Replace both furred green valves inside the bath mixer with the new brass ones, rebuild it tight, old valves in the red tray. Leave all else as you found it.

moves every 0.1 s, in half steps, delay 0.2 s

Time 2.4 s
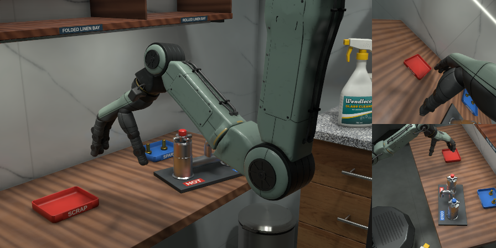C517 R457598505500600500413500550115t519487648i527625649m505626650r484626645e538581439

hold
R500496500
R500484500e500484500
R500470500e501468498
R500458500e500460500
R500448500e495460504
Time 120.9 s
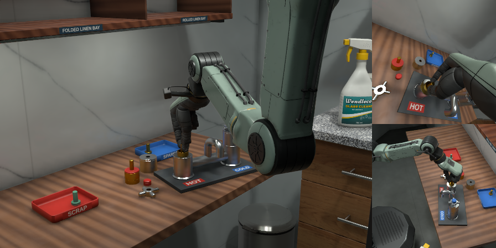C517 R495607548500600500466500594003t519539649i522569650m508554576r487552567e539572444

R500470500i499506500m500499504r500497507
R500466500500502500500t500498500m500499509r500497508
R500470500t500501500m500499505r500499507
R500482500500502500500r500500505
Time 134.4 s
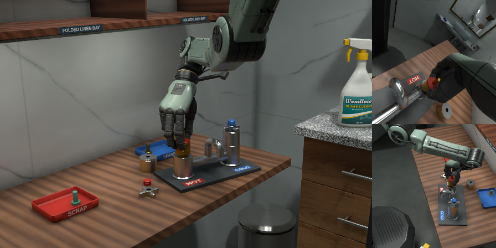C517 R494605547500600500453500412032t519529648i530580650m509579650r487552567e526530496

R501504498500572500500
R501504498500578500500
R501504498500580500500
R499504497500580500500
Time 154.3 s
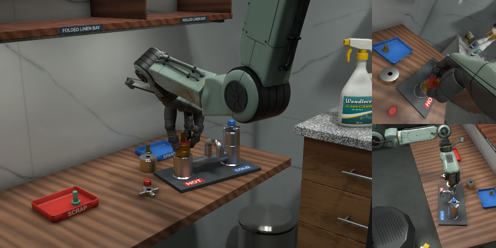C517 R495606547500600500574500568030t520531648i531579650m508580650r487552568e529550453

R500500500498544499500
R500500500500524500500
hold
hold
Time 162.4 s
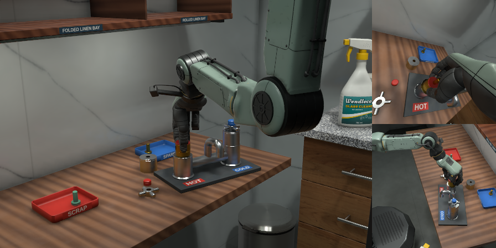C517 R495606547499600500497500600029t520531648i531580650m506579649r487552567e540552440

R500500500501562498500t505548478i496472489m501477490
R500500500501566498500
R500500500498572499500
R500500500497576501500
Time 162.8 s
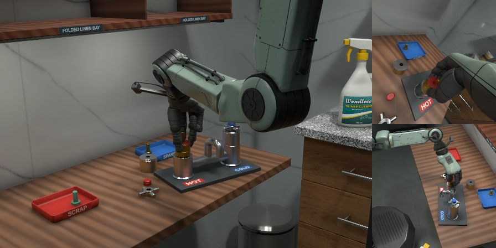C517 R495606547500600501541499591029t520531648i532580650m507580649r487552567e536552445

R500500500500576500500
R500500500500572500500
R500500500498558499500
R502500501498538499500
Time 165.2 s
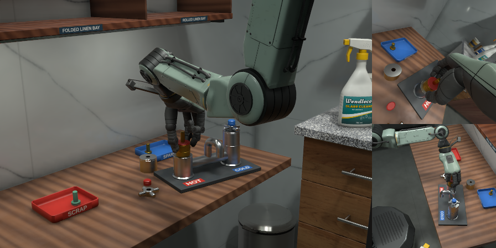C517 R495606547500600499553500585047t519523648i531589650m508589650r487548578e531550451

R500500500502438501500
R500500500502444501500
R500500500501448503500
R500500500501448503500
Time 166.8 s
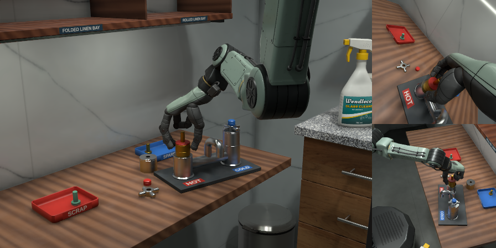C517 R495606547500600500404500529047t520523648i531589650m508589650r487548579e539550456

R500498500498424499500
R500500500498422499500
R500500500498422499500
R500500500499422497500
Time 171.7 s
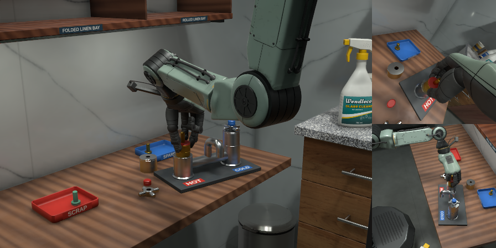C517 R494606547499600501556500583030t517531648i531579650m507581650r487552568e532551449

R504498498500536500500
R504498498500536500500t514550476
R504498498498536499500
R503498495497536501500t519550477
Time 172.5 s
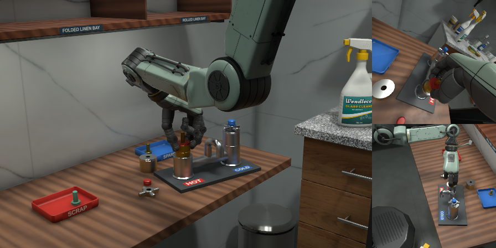C517 R494606548500600501590499543028t507532647i532576649m508582650r487552568e521546462

Rt530550476m499471486
hold
R504498493t526548479i494476490m500474488
Rt509523494i497486496m497490496
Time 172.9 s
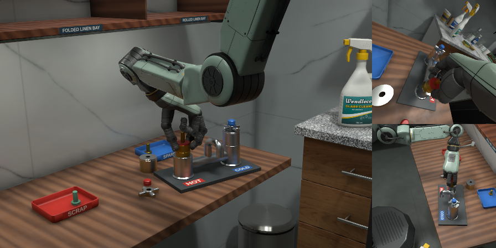C517 R494606548501600501594499534027t507533646i533576649m506581650r487552568e519545464

R497500505t494501499i501497499m497503501
Rm499505502
R498500503499500502500t496500499i500498499m499505501
Rm499503500
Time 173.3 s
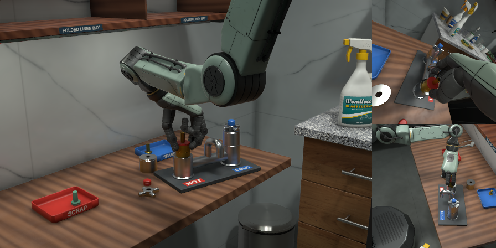C517 R495606547501600500595499533029t511531647i533579650m507578649r487552568e519545464

R498500499500498500500t499499499i499500500m500503500
Rt502495500i499504500m500506500r500499502
Rt508491501i499509500m501509500r500498506
Rt510493502i499511500m502507500r500499506
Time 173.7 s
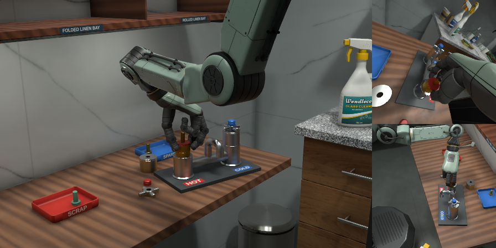C517 R495606547500600500594500533033t507530647i534580650m506583650r487552568e519545465

Rt508497501i498507500r500499507
Rt505500501i498502500m501500500r500499506
R500486500500494500500t503497501i499503500m500503500r500498505
R500466500500484500500t502493500i500506500m500506500
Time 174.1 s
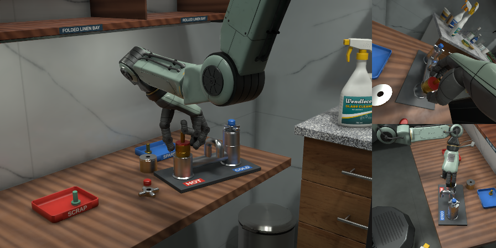C517 R495606547500600500594500533050t516522648i532590650m508592650r487550574e519545465

R501450498500478500500t501493500i500507500m500507500
R501442498500474500500m500503500
R498444503500468500500
R494454506500462500500
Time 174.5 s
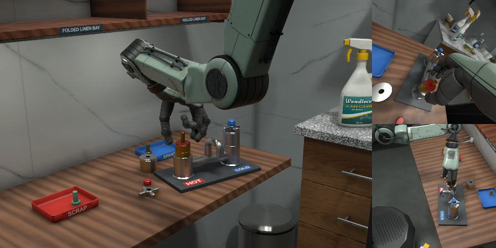C517 R495600547500600500590500543061t519517648i531596650m508597650r487548579e521546462

R485478512500452500500
R476508518500444500500
R470524521500440500500
R470528521502440501500
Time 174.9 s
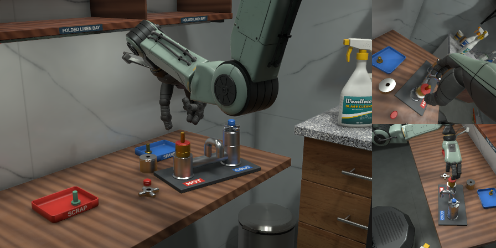C517 R493590548500600500574500568064t519515649i531597650m508598650r487548579e525548457

R470530524502440501500
R469530522502440501500
R469530522501440503500
R469530522501440503500
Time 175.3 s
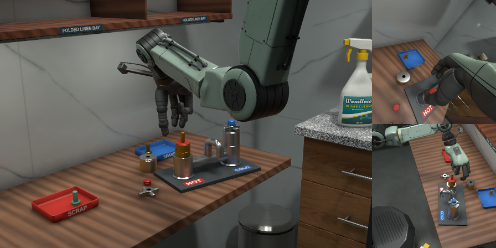C517 R486596553501600500535500594064t519515649i531598650m508597650r487548579e529550454

R471530522501440503500
R470528524501440503500
R470528524501442503500
R471528522501444503500
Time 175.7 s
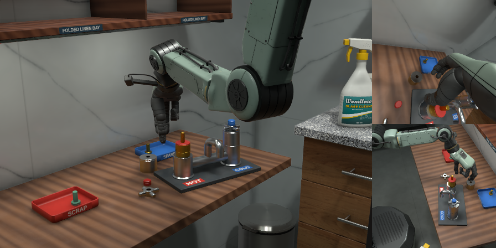C517 R480602558501600499489501599064t519515649i531598650m508597650r487548579e531550455

R472526520501446503500
R472526520501446503500
R475524517501452503500
R482518512499464502500
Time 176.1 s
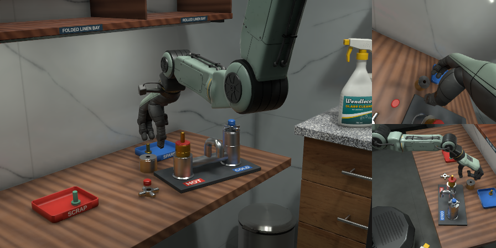C517 R473608563501600500448500585064t519515649i531598650m508597650r487548579e530548462

R490510508500478500500
R495504504
hold
R500498500499500502500
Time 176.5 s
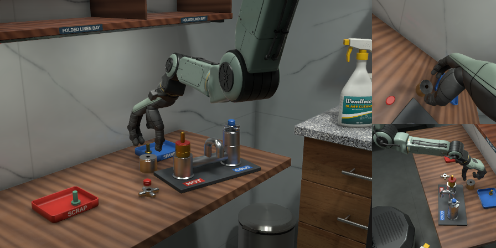C517 R469612566501600500426500567064t519515649i531598650m508597650r487548579e528545470

hold
R500500500
hold
hold
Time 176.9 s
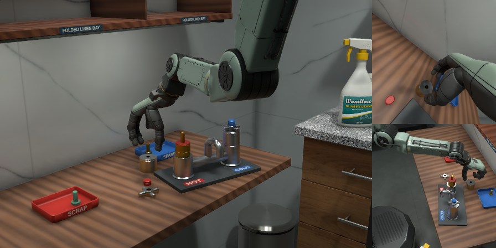C517 R469612566500600500425500567064t519515649i531598650m508597650r487548579e528544471

hold
hold
R500518500
R500534500
R498538499
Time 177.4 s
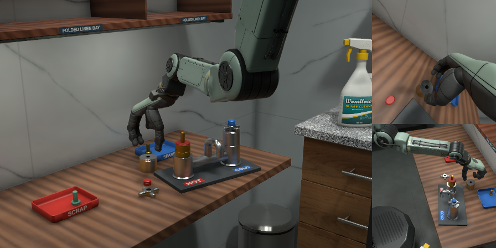C517 R469612566500600500425500567064t519515649i531598650m508597650r487548579e528544471

R498536499
R501534498
R501530498
R500516500
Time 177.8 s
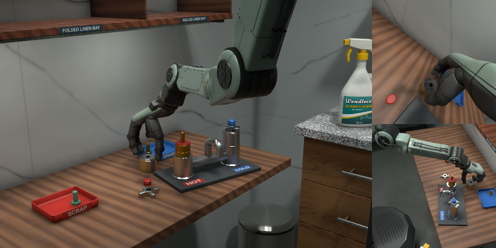C517 R469620566500600500425500567064t519515649i531598650m508597650r487548579e527544472

hold
hold
hold
Rt500503500i500498500m500498500
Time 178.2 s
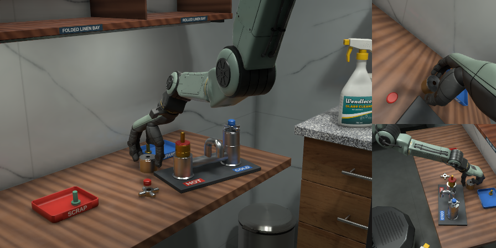C517 R469624566500600500425500567064t519515649i531598650m508597650r487548579e527543473

Rt500506500i500495500m500495500
hold
Rt500505500i500495500m500495500
Rt500504500i500495500m500495500
Rm500495500
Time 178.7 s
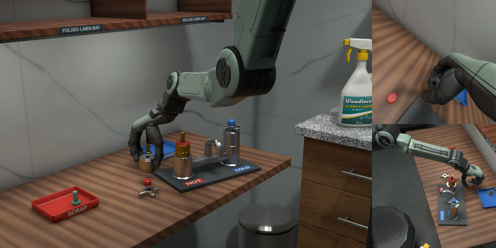C517 R469624566500600500425500567054t519520649i531593650m508593650r487548579e527543473

Rt500503500i500496500m500495500
Rt500499500i500496500m500495500
Rt501500500i500501500m500499500
Rt501507499i499499500m500498499r500500499
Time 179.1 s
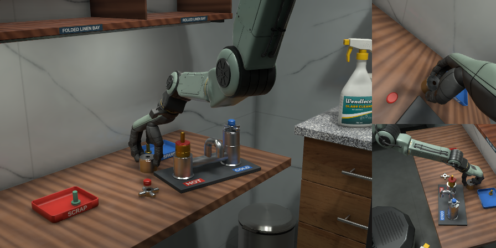C517 R469624566500600500425500567047t519522649i531588650m508588650r487548579e527543473

Rt501514498i499496499m500496498r500500496
Rt501516497i499493499m500494498
Rm500493498r500500496
R500500500t500515498i500492499m500492498r500500497
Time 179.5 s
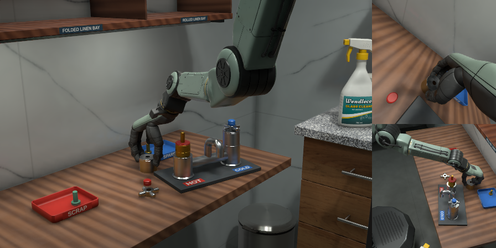C517 R469624566500600500425500567045t520524648i530588650m508587650r487549577e527543473

Rr500500497
Rr500501497
Rt501515497r500501497
R500498500
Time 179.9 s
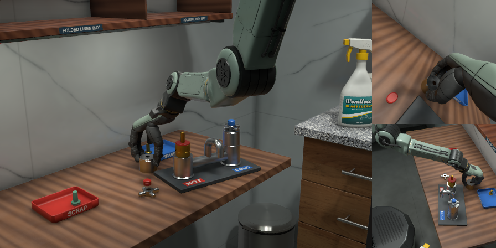C517 R469624566500600500425500567044t519524649i531588650m508587650r487549573e527543473

R501480498r500501497
R504460498500502500500
R514440490500508500500
R525428480500514500500r499502499
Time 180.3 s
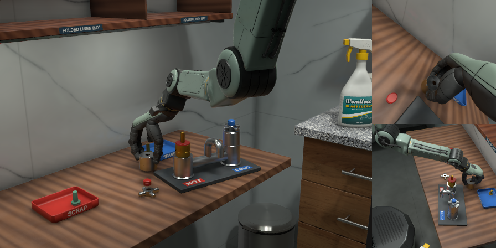C517 R469621566500600500426500567044t519524649i531588650m508587650r487550569e527544472

R534422474500520500500
R541422470500524500500
R546422466498526499500
R549420465498528499500
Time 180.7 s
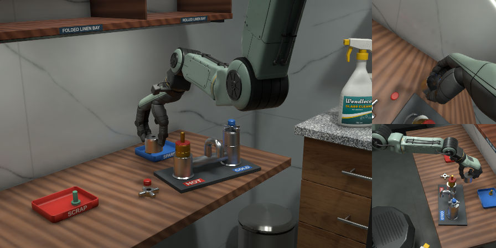C517 R475605561499600501434499576044t519524649i531588650m508587650r486552568e531547463

R554430461498532499500
R561448454498536499500
R556470458498534499500
R544490469498526499500
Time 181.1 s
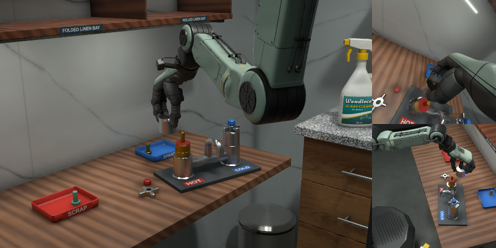C517 R487589553499600501454499589044t519524649i531588650m508587650r486552568e536551452

R525500483498514499500
R509502494499506497500
hold
hold
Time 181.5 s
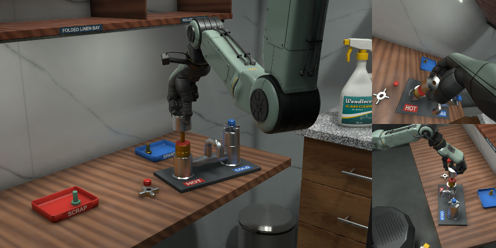C517 R495586547499600500469499595044t519524649i531588650m508587650r486552568e539552443

hold
hold
hold
hold
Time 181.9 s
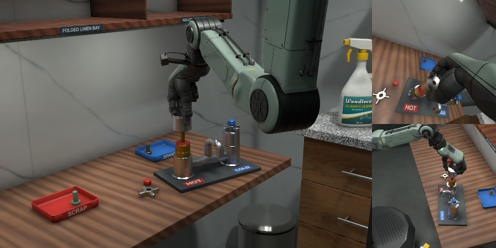C517 R495586547500600500469500595044t519524649i531588650m508587650r486552568e539552443

R499506502
R499514502
R500528500
R500540500
R500542500
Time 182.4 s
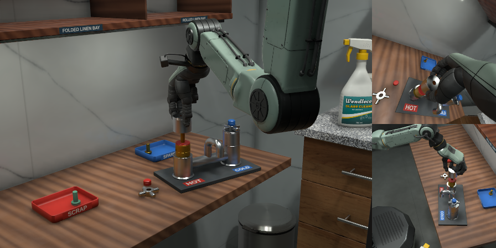C517 R495588547500600500469500595044t519524649i531588650m508587650r486552568e539552443

R500538500
R500532500
R500526500
R501524498
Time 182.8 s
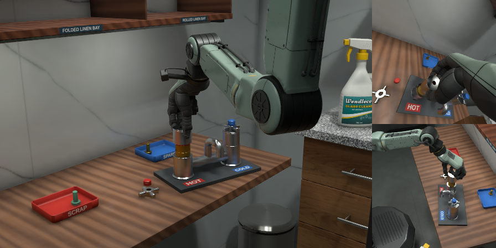C517 R495597547501600500469500595044t519524649i531588650m508587650r486552568e540552441

R500528500
R499522502
R500518500
R501512498
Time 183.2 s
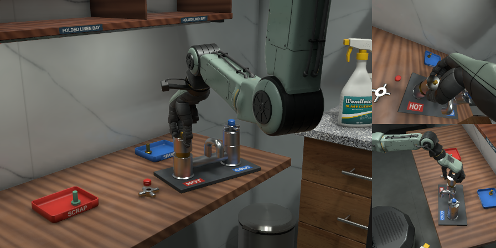C517 R495603547500600500469500595044t519524648i531587650m508586650r486552568e540552440

R500504500
hold
hold
Rt502512498i499495499m500495499
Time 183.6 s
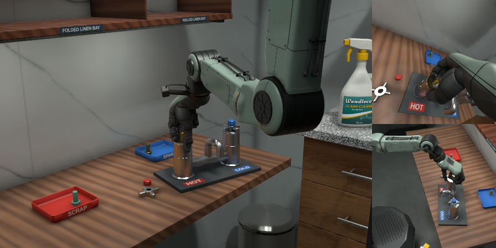C517 R495605547500600500469500595044t519524648i531587650m508586650r486552568e540552440

R500500500499498502500t501504500i500498500m500498500
Rt500499500i500501500m500501500
R500500500500498500500
Ri500501500m500501500
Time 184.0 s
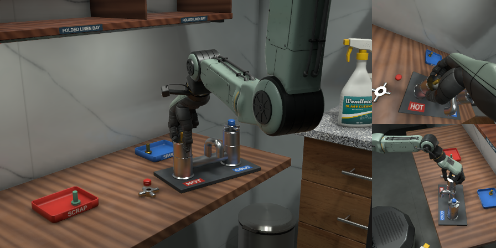C517 R495605547500600500469500595044t519523649i531587650m508586650r486552568e540552440

R500498500t500499500i500501500m500501500
R500484500t500497500i500503500m500503500
R500468500t500494500i500506500m500508500r500498503
R500454500t500496500m500507500r501497507
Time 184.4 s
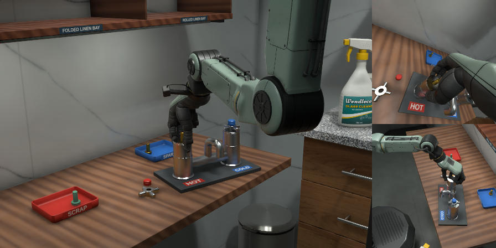C517 R495605547500600500468500595048t519521649i531589650m508588650r486552568e540552440

R500446500500502500500i499504500r501497508
R500452500r501498507
R500464500r500499505
R500480500
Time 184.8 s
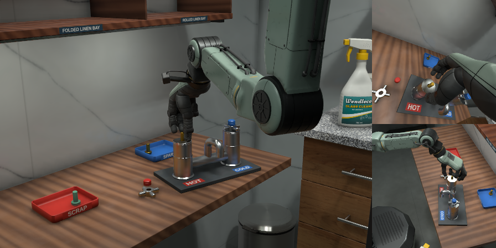C517 R495596547500600500468500595059t519517649i531595650m508595650r487549574e540552441

Rr500500502
hold
hold
Ri500501500m500499500
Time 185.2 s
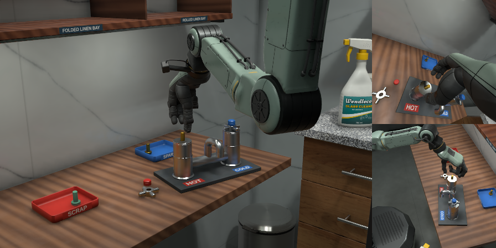C517 R495591547500600500469500595060t519517649i530595650m508595650r487548579e540552442

Rt500493501i498509501m499487494
Rt500483501i494520501m498469477
Rt500475500i493522500m499462455
Rt501478498i493520497m501473451
Ri494510497m502489466
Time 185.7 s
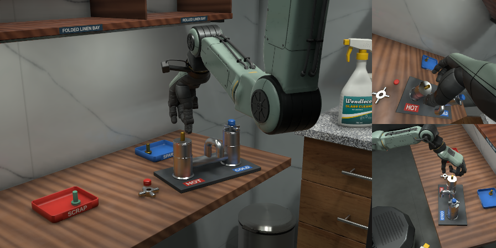C517 R495591547500600500469500595067t519505650i527610651m506571634r487548579e540552442

Rm501499486
Rm500499495
Ri500501500
Rm500499498
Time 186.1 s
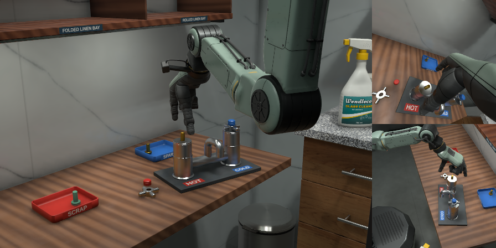C517 R495591547500600500469500595082t520488648i519625648m508553591r487548579e540552442

hold
hold
R487500487500510500500t500503501i500496501
R471498471500520500500t500506501i500493502
R456498454500528500500t500509501i500491501
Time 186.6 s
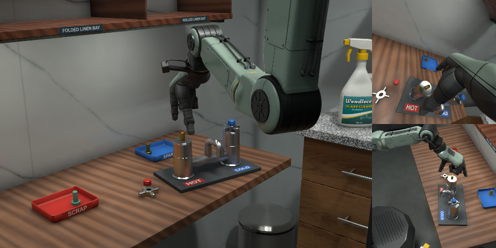C517 R495591547500600500469500595083t520487648i520625648m508552590r487548579e540552442

R447500442500536500500t500510500i500490500
R443512437500538500500t499510500i499490500
R441526440498538499500t499511500i499490500
R452552452498532499500t500511500i500490500
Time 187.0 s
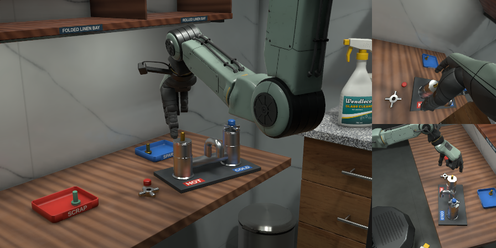C517 R486591538500600500489500599067t520497649i520614650m508552590r487548580e540552438

R467576466499522502500t500511500i500489500
R479588477499516502500t500510500i500489500
R485588483499512502500t500510500i500489500
R489572488499508502500t500509500i500489500
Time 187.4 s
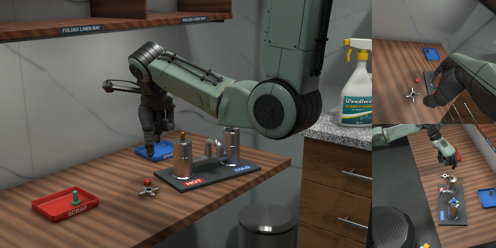C517 R476602527500600500513500599047t520510649i519601650m508552590r487548580e539552438

R492550490500504500500t500509500i500495500
R494526494500502500500t500508500i500495500
R497510498t500503500i500496500
Rt500503500
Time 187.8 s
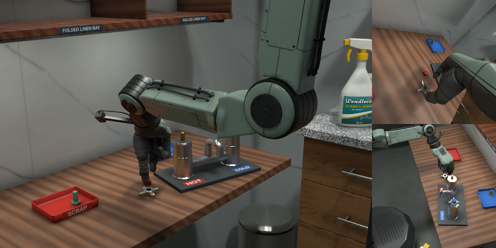C517 R473618524500600500520500598030t519522649i519589650m508552589r487548580e537552439

Rt500503499i500496499
Rt500501500i500499500
Rt500502500i500497500
Rt501507499i501493499m500500498r500501498
Rt500501500i500499500m500500501r500500501
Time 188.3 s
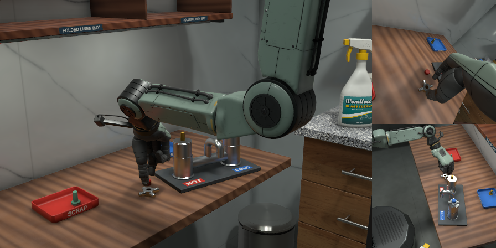C517 R472619524500600500521500598022t520528648i520585650m508552589r487548580e537552439

Rt500498500i500502500m500500501r500500501
hold
hold
R501512498500504500500
